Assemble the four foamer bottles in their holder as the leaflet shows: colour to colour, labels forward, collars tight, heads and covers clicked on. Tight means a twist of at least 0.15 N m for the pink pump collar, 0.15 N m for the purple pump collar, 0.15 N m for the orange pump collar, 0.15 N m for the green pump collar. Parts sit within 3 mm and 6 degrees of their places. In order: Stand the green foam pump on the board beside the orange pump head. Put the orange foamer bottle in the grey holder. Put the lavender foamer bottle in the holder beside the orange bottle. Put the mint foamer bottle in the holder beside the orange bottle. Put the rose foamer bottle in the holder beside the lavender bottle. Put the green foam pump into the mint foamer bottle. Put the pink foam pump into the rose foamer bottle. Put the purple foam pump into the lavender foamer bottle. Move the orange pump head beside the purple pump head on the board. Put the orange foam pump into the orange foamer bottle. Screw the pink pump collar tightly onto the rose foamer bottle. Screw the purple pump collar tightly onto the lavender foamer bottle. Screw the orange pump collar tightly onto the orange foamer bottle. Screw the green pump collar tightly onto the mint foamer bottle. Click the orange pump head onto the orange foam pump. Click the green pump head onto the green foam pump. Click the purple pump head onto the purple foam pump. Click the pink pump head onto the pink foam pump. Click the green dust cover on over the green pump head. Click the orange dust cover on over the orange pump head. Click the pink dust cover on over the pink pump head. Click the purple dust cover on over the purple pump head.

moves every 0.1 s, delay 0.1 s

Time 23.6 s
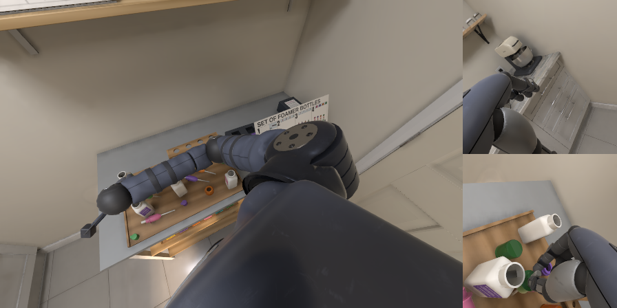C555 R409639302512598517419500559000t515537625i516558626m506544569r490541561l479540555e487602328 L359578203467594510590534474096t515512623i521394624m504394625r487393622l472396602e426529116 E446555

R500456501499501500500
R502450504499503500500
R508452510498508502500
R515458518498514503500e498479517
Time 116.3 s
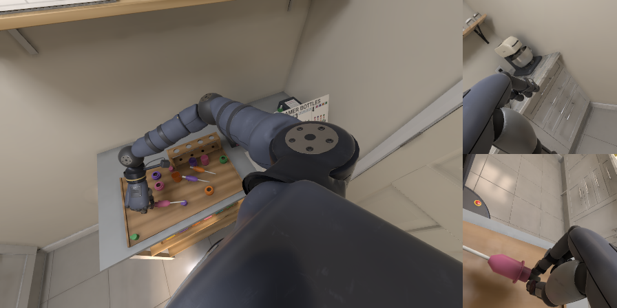C555 R422650299488599501502501400001t515532625i517552626m506544569r490541561l478540555e491573350 L359577203467594510590534474096t515512623i521394624m504394625r487393622l472396602e426529116 E446555

R536485537501526508500e570483530
R536485538501526507500e569481522
R536486538502526507500
R535486538503526507500
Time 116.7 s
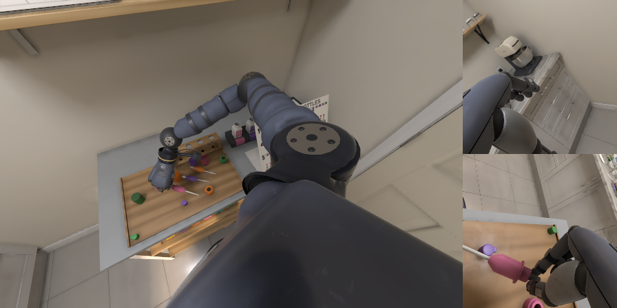C555 R438644317479597510463502407001t515532625i517552626m506544569r490541561l478540555e522565361 L359577203467594510590534474096t515512623i521394624m504394625r487393622l472396602e426529116 E446555

R535486538504526506500
R535486537505527506500
R534486536505527506500
R534486537506526505500
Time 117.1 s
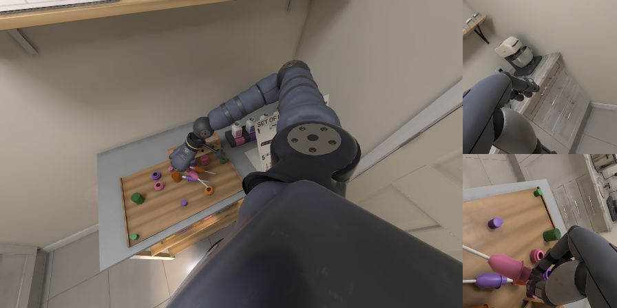C555 R453637334476594526429502430001t515532625i517552626m506544569r490541561l478540555e550558358 L359577203467594510590534474096t515512623i521394624m504394625r487393622l472396602e426529116 E446555

R534486538507526504500
R534486538507527503500
R533486538507527503500
R532486539508526502500
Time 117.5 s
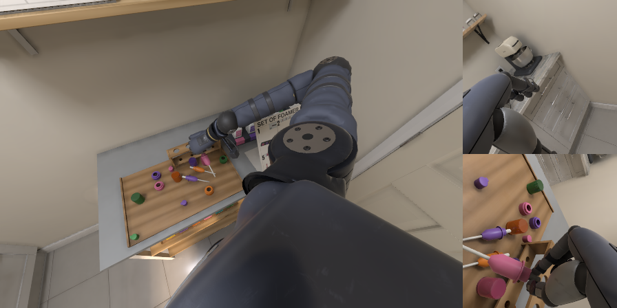C555 R469631351485589544407502464001t515532625i517552626m506544569r490541561l478540555e569552351 L359577203467594510590534474096t515512623i521394624m504394625r487393622l472396602e426529116 E446555

R532486539508526501500
R532486539508527501500
R532486539508527500500
R531486538508527499500
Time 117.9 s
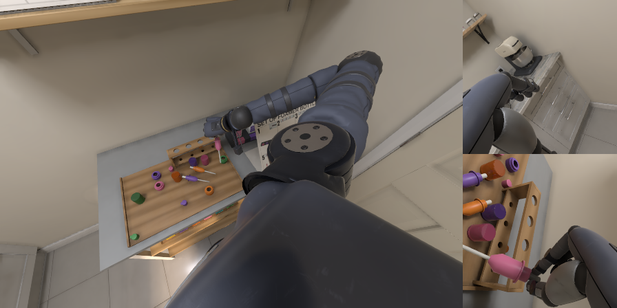C555 R484624369505583556400503504001t515532625i517552626m506544569r490541561l478540555e578547345 L359577203467594510590534474096t515512623i521394624m504394625r487393622l472396602e426529116 E446555

R531486539508527498500
R531486540508526497500
R531487540508526496500
R531487540507527495500
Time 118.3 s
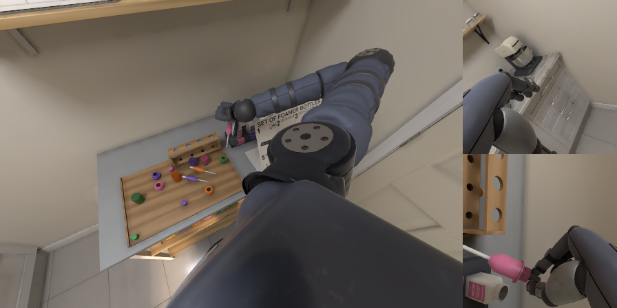C555 R499618387531575558410504543001t515532625i517552626m506544569r490541561l478540555e579546343 L359577203467594510590534474096t515512623i521394624m504394625r487393622l472396602e426529116 E446555

R531487540507527495500
R531487541506526494500
R531489540505526493500
R526496534504522494500
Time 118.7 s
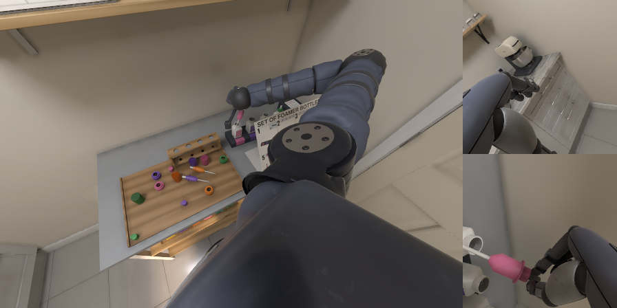C555 R514612404558567547434504575001t515532625i517552626m506544569r490541561l478540555e576548346 L359577203467594510590534474096t515512623i521394624m504394625r487393622l472396602e426529116 E446555

R519504526503516496500
R510505514501508497500
R503502504
hold
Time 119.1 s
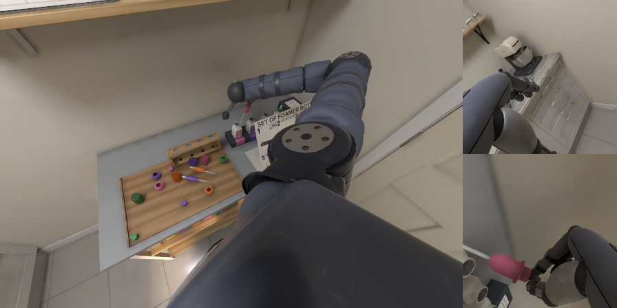C555 R520613411567563539447505584001t515532625i517552626m506544569r490541561l478540555e572550348 L359577203467594510590534474096t515512623i521394624m504394625r487393622l472396602e426529116 E446555

R500500499501500500500
hold
hold
R493500505
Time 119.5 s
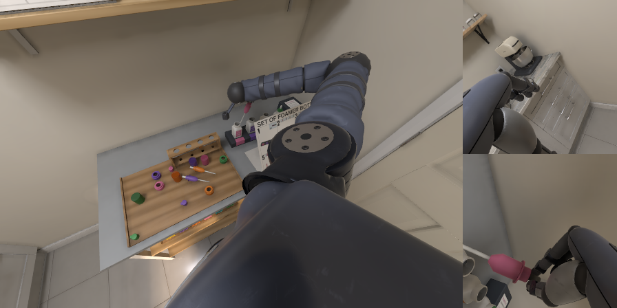C555 R520613411567563539447504584001t515532625i517552626m506544569r490541561l478540555e572550349 L359577203467594510590534474096t515512623i521394624m504394625r487393622l472396602e426529116 E446555

R488500509
R489505504
R492512497
R493515494
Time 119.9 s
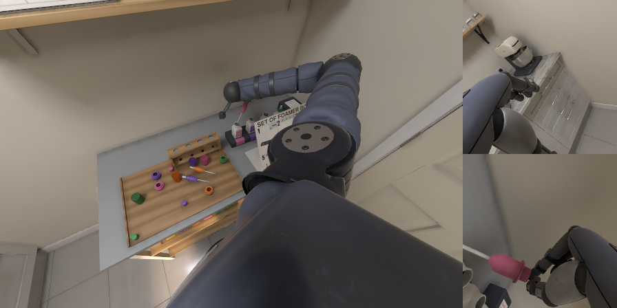C555 R516615412567563539447505584001t515532625i517552626m506544569r490541561l478540555e568552351 L359577203467594510590534474096t515512623i521394624m504394625r487393622l472396602e426529116 E446555

R493514493
R491509490
R488503488
R485500487
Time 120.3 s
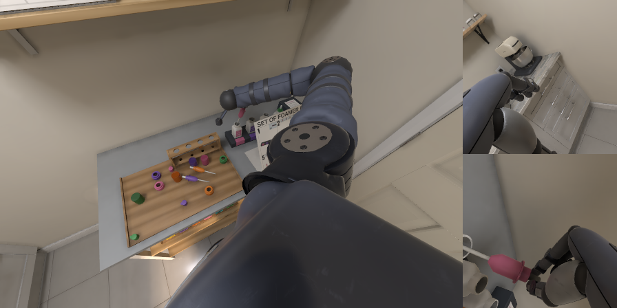C555 R511619408567563539447504584001t515532625i517552626m506544569r490541561l478540555e564554353 L359577203467594510590534474096t515512623i521394624m504394625r487393622l472396602e426529116 E446555

R485500487
R486503486499500500500
R487506486t503507498
R488505489
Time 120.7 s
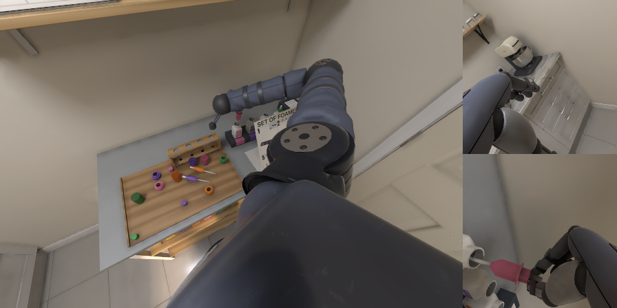C555 R506620402567563539447505584001t514532625i517552626m506544569r490541561l478540555e560557355 L359577203467594510590534474096t515512623i521394624m504394625r487393622l472396602e426529116 E446555

R489505490
R493505493
R498506497
R503508502
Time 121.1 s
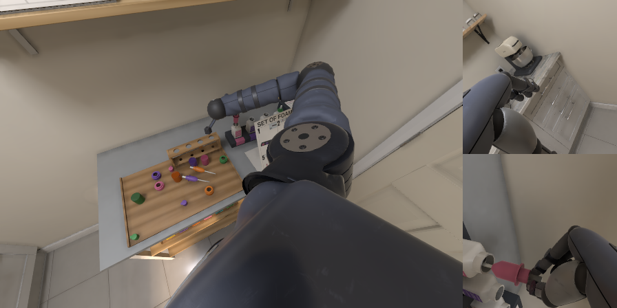C555 R502623399567563539447505584001t515532625i517552626m506544569r490541561l478540555e558559356 L359577203467594510590534474096t515512623i521394624m504394625r487393622l472396602e426529116 E446555

R505510505
R504513504
R502516502
R501519501
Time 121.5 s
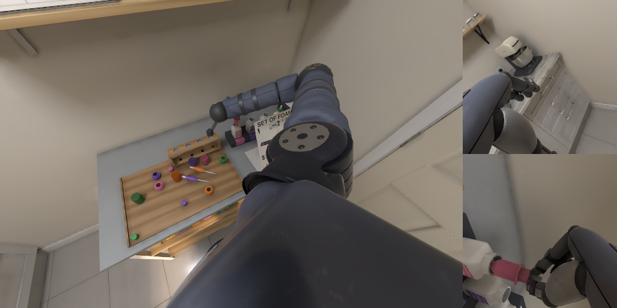C555 R504628401567563539447505584001t515532625i517552626m506544569r490541561l478540555e557560356 L359577203467594510590534474096t515512623i521394624m504394625r487393622l472396602e426529116 E446555

R500519500
R500515499
R500511499
R500506500
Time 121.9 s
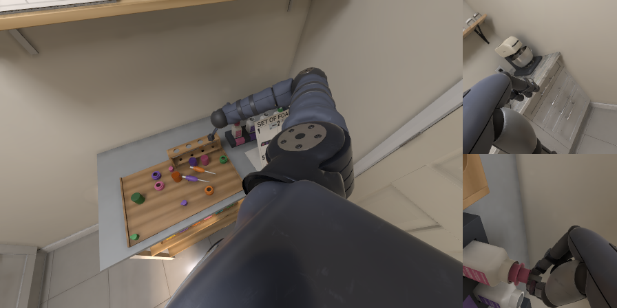C555 R504635401567563539447505584001t515532625i517552626m506544569r490541561l478540555e555563356 L359577203467594510590534474096t515512623i521394624m504394625r487393622l472396602e426529116 E446555

hold
R500500500
hold
Rt501506499i500499500
Rt500502500i500499500
Rt500499500i500501500
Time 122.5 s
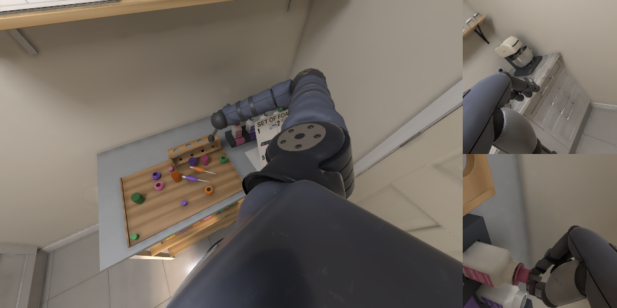C555 R504636401567563539447505584001t515532625i516553626m506544569r490541561l478540555e555563356 L359577203467594510590534474096t515512623i521394624m504394625r487393622l472396602e426529116 E446555

Rt500497500i500501500
Rt500496500i499503501
Rt500496500i499506501
Rt500490499i498520500m500500503r500500502l500500502
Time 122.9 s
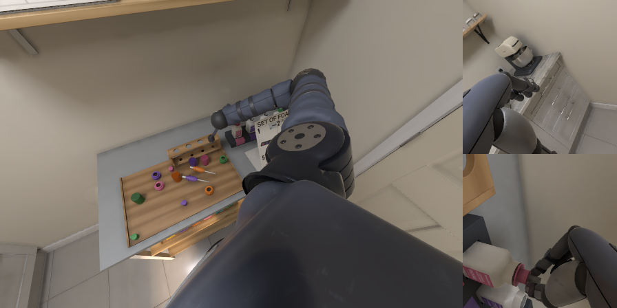C555 R504636401567563539447505584005t515528625i516552626m506544568r490541561l478540555e555563356 L359577203467594510590534474096t515512623i521394624m504394625r487393622l472396602e426529116 E446555

Rt500487499i498523500m500500504r500499503l501499503
Rt500492499i499518498m500500504l501498503
Rt500499500i500508499r500500502l500499503
Rm500500502r500500502l500500502
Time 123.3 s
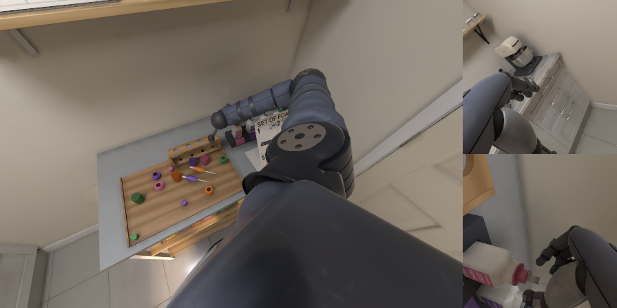C555 R504636401567563539447505584027t515517624i515574626m506544573r491540564l479539558e555563356 L359577203467594510590534474096t515512623i521394624m504394625r487393622l472396602e426529116 E446555

hold
hold
Rr500500501
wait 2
R499498499500499500500
R494492492499493502500
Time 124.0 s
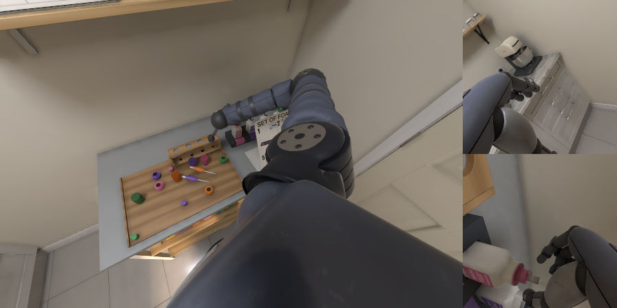C555 R504636401567563539446505584025t515519625i515575626m506544574r491540566l479539559e555563356 L359577203467594510590534474096t515512623i521394624m504394625r487393622l472396602e426529116 E446555

R487486483497486504500
R482489477495480506500
R480497474494476507500
R479502472493475507500
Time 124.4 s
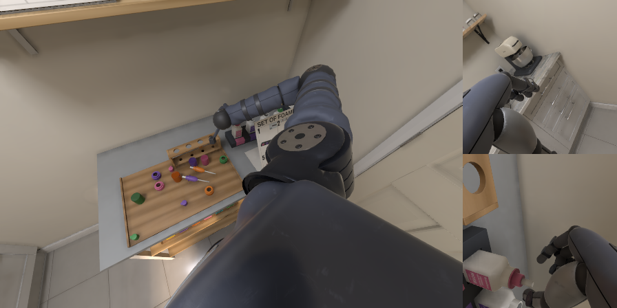C555 R497632394552569550428505569025t515519625i515575626m506544574r491540566l479539559e562558354 L359577203467594510590534474096t515512623i521394624m504394625r487393622l472396602e426529116 E446555

R479504473492474506500
R479504474491474505500
R479505474490474505500
R478504474490474504500
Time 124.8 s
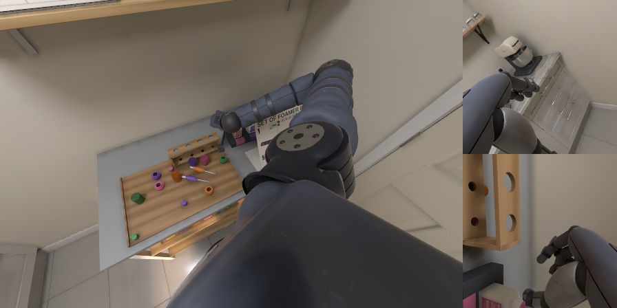C555 R486634382525579556407504536025t515519625i515575626m506544574r491540566l479539559e568554351 L359577203467594510590534474096t515512623i521394624m504394625r487393622l472396602e426529116 E446555

R478504475490474503500
R478505476490474502500
R478505476490474501500
R478504477490475500500
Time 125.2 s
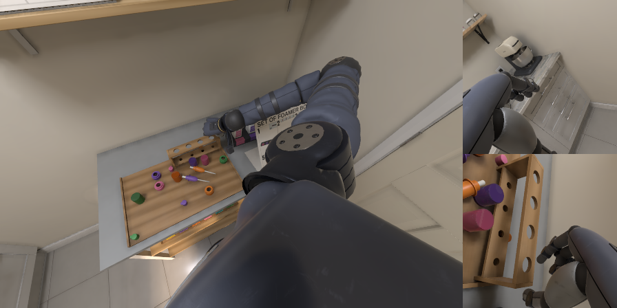C555 R476636371501587549400504496025t515519625i515575626m506544574r491540566l479539559e569553351 L359577203467594510590534474096t515512623i521394624m504394625r487393622l472396602e426529116 E446555

R479503479491476499500
R480503480491477499500
R480504480492478498500e480504510
R479504480492478497500
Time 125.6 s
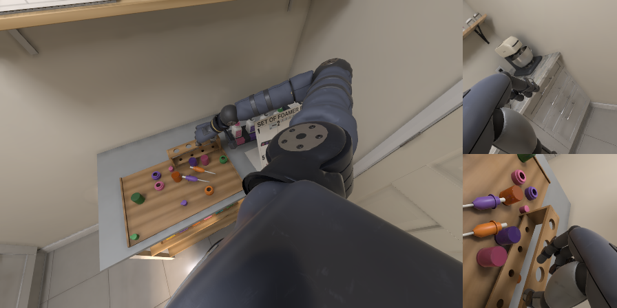C555 R466638361488593534408502461025t515519625i515575626m506544574r491540566l479539559e563556354 L359577203467594510590534474096t515512623i521394624m504394625r487393622l472396602e426529116 E446555

R477503478492476496500
R476505475492474495500
R475504475492473494500
R475505475492473493500
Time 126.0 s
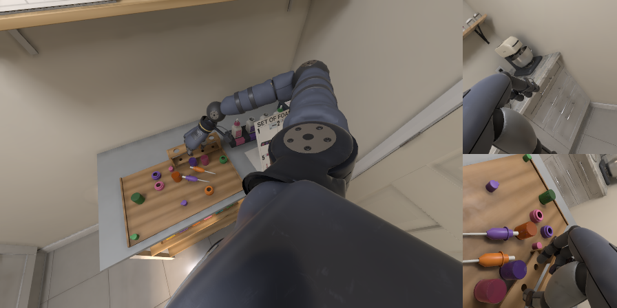C555 R456640350485597518429502430025t515519625i515575626m506544574r491540566l479539559e548561359 L359577203467594510590534474096t515512623i521394624m504394625r487393622l472396602e426529116 E446555

R475506475493474493500
R475509476495474492500
R477513478496474491500e443515499
R480520481497477492500e445514495
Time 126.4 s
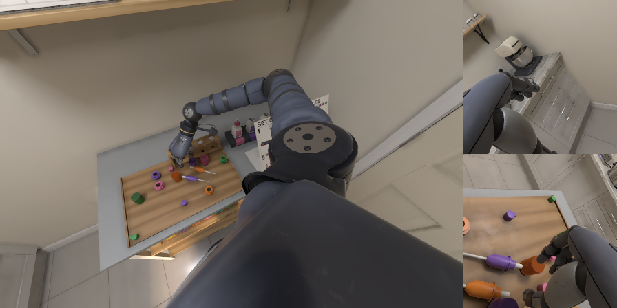C555 R445643339492600504462500407025t515519625i515575626m506544574r491540566l479539559e525568360 L359577203467594510590534474096t515512623i521394624m504394625r487393622l472396602e426529116 E446555

R486530487498483494500e456517491
R493531493499490496500e471516491
R499518497e488509495
hold
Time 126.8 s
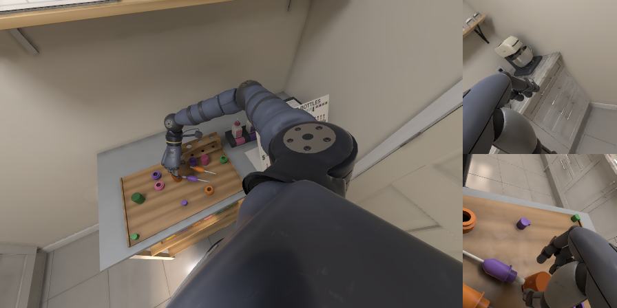C555 R441655334500600500484500401025t515519625i515575626m506544574r491540566l479539559e512574357 L359577203467594510590534474096t515512623i521394624m504394625r487393622l472396602e427529116 E446555

hold
hold
R499509500t500506500i500494500
R499518500
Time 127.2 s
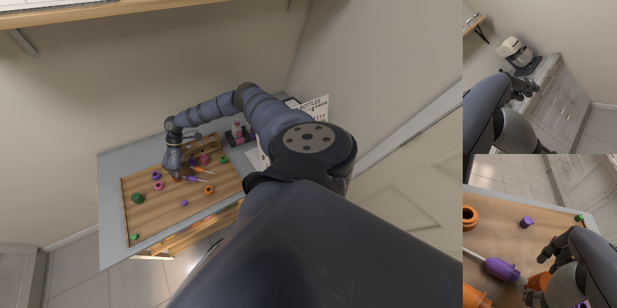C555 R440655334500600500484500401025t515519625i515575626m506544574r491540566l479539559e511574357 L359577203467594510590534474096t515512623i521394624m504394625r487393622l472396602e426529116 E446555

R500520500500499500500i500494500
R501517500t500505500i500494500
R501513500t500505500i500494500
R500509500t500505500i500494500
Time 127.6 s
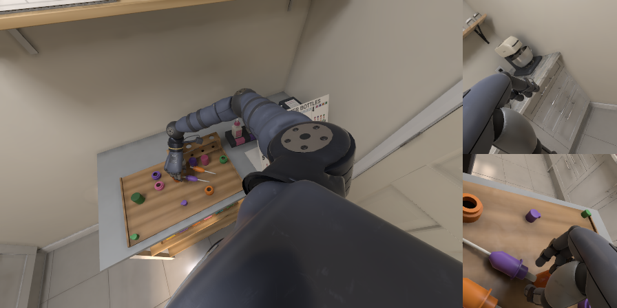C555 R441664334500600500484500401014t515526625i515567626m506544574r491540566l479539559e509579354 L359577203467594510590534474096t515512623i521394624m504394625r487393622l472396602e426529116 E446555

Rt500505500i501494500
R500501500t500505500i501494500
Rt500505500i501494500
Rt499505500i500494500
